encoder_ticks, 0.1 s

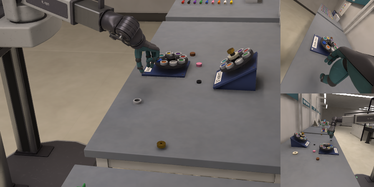R joints 29 83 113 37 -87 -97, 598 -172 93, -1 1 -100, 43 90 1, 39, tips 15 21 122, 23 75 123, 7 75 123, -9 31 78, -18 32 70. Torso joints 708. Base. Camera 969 -1817 831, -21 87 -45, 98 20 -7
2374,2988,113,2473,1062,949,39,15,21,122,23,75,123,7,75,123,-9,31,78,-18,32,70,708,0,0,2048

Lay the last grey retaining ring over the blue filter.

2441,2985,106,2473,1147,1046,39,15,21,122,23,75,123,7,75,123,-9,31,77,-18,33,71,708,0,0,2048
